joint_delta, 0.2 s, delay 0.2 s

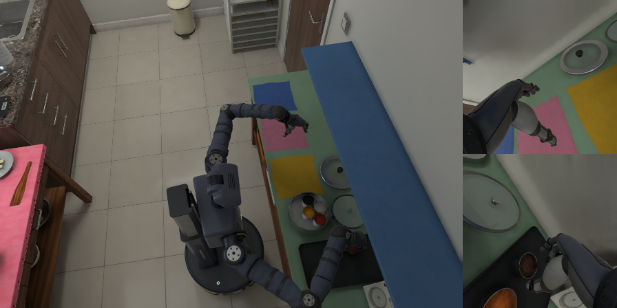R joints 107 52 -105 101 63 -69 46, 611 -280 863, 2 -26 -97, 100 9 0, 49, tips 15 3 125, 15 91 126, 6 43 74, -10 40 66, -22 39 59. L joints 83 69 -58 110 73 -86 37, 530 340 953, 0 0 -100, -100 0 0, 96, tips 15 12 123, 21 -106 124, 4 -106 125, -13 -107 122, -28 -104 102. Torso joints 518. Base. Camera 52 -527 2378, 7 50 -86, 97 -23 -6

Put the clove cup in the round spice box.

R483502496504479512513501t500500500i500500500m500500500r500500500l501500500
